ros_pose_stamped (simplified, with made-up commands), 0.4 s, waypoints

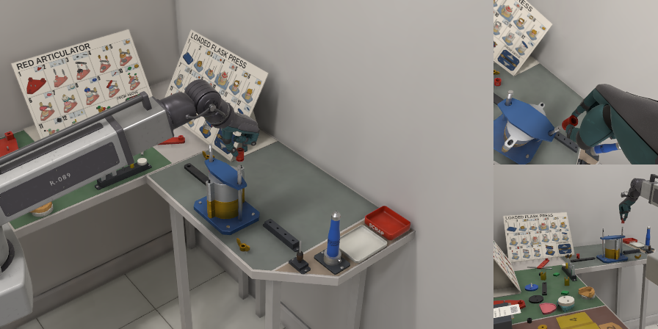R 719 -8 1089, 1 1 -100, 100 6 1, 0, tips 15 34 121, 16 64 123, 7 32 71, -8 28 65, -17 31 56. Base. Camera -47 -1183 2029, 46 68 -57, 83 -56 -1
pose: {position: {x: 0.7195, y: -0.0076, z: 1.0892}, orientation: {x: 0.687, y: 0.727, z: 0.008, w: 0.001}}
gripper: {position: 0.0000}
thumb: {thumb_x: 0.0150, thumb_y: 0.0340, thumb_z: 0.1214}
index: {index_x: 0.0161, index_y: 0.0643, index_z: 0.1226}
middle: {middle_x: 0.0067, middle_y: 0.0317, middle_z: 0.0708}
ring: {ring_x: -0.0080, ring_y: 0.0279, ring_z: 0.0648}
little: {little_x: -0.0165, little_y: 0.0308, little_z: 0.0561}
base: {forward: 0.0000, left: 0.0000, turn_left: 0.000}

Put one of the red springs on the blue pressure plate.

pose: {position: {x: 0.7204, y: -0.0077, z: 1.0798}, orientation: {x: 0.686, y: 0.728, z: 0.007, w: 0.002}}
thumb: {thumb_x: 0.0174, thumb_y: 0.0442, thumb_z: 0.1183}
index: {index_x: 0.0173, index_y: 0.0541, index_z: 0.1205}
middle: {middle_x: 0.0067, middle_y: 0.0321, middle_z: 0.0702}
ring: {ring_x: -0.0082, ring_y: 0.0282, ring_z: 0.0641}
little: {little_x: -0.0163, little_y: 0.0309, little_z: 0.0571}
base: {forward: 0.0000, left: 0.0005, turn_left: 0.000}
